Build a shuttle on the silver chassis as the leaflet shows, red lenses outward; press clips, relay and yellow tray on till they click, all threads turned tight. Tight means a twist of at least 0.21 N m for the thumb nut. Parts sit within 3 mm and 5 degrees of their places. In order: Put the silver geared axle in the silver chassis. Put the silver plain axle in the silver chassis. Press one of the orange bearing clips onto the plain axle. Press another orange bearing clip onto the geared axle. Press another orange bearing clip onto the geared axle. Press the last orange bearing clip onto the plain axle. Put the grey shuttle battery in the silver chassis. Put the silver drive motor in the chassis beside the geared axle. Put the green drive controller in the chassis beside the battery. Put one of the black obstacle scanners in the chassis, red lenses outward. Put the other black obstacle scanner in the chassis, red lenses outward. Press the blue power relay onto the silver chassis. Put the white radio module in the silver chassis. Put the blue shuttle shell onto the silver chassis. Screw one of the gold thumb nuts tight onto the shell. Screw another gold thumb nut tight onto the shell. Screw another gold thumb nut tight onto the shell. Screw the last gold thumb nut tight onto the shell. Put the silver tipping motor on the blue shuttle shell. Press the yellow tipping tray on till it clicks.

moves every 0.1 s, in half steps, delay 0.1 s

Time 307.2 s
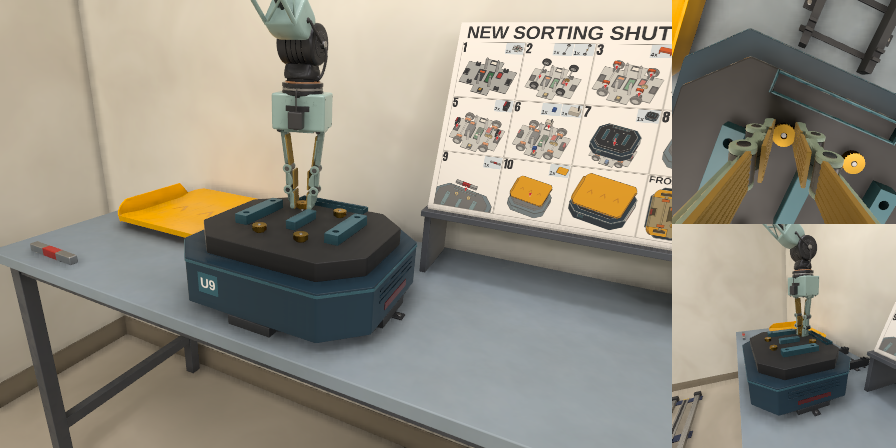C520 R481579509500600501598500479026e441427420

R501500498498500499510
hold
hold
hold
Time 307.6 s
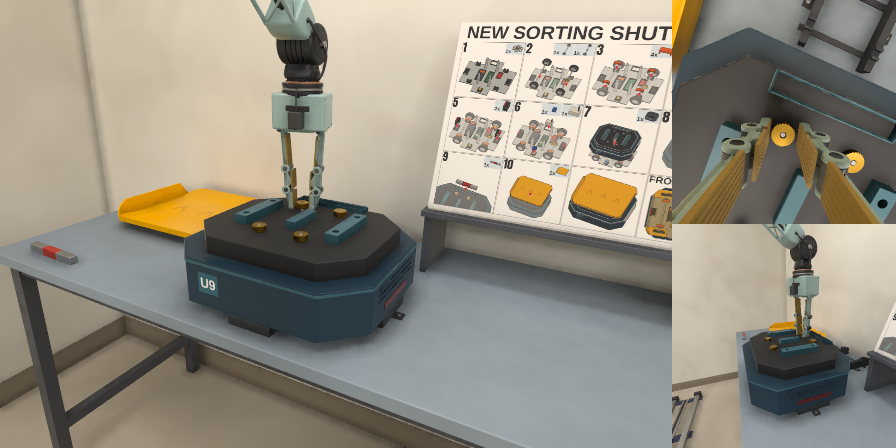C520 R482579509500600500598500479036e441427420

R498500499500480500500
R498500499500450500500
R500500500500426500500
R500500503500418500500
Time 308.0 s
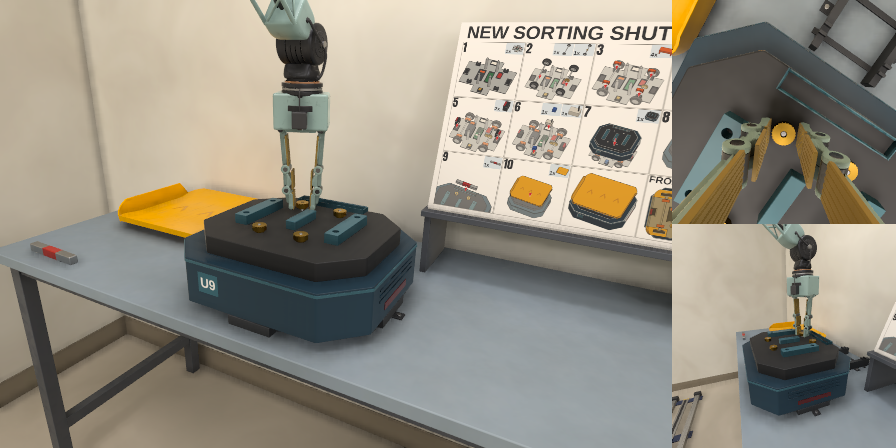C520 R481579509500600500600500502036e441427420

R500500500499418502500
R500500500500420500500
R500500500500420500500
R500500500500418500500
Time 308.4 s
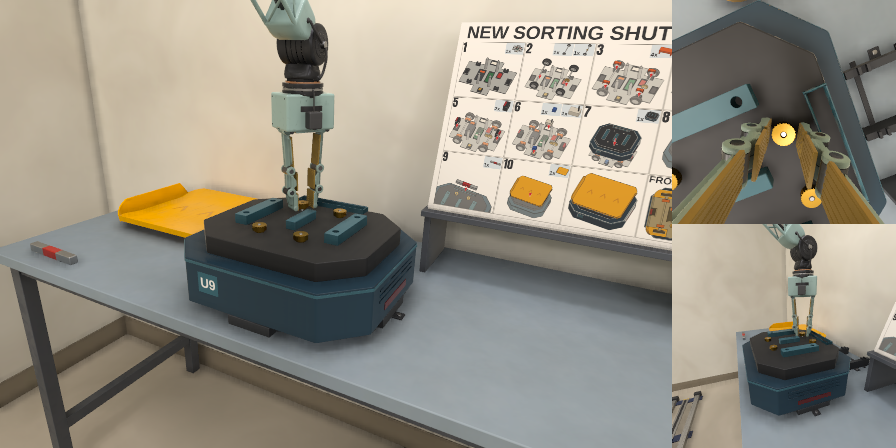C520 R481579509500600500581500559036e441427420

R500500500500418500500
R500500500500420500500
R500500500500420500500
R500500500500418500500
